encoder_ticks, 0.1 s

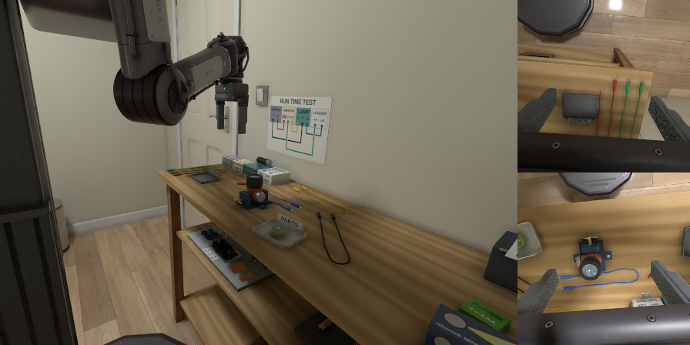R joints 3 -5 -37 109 -5 -114 41, 376 21 1040, 0 0 -100, 0 100 0, 110. L joints -7 105 -24 135 -57 -10 130, 271 353 1041, 0 0 -100, 0 100 0, 110. Torso joints 915. Base. Camera -16 -636 1117, 59 76 -27, 80 -60 4
2088,1991,1630,3283,1995,747,2516,110,1970,3243,1770,3585,1402,1932,3522,110,915,0,0,2048

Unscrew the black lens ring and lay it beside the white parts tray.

2085,1993,1631,3287,1995,747,2516,110,1970,3244,1770,3589,1402,1930,3525,110,915,14,20,2050
